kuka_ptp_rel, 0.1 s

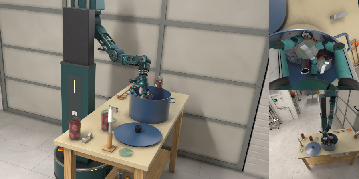R joints 111 48 52 -29 -80 -142, -177 -487 145, 2 21 -98, 89 44 11, 58, tips 0 -47 152, 11 7 144, -45 26 152. Torso joints 699. Base. Camera -1795 -1020 793, 89 31 -33, 35 -94 7

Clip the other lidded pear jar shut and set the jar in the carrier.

PTP_REL {A1 0.00, A2 -0.01, A3 -0.13, A4 -0.02, A5 0.10, A6 0.06}
GRIP(42.9)
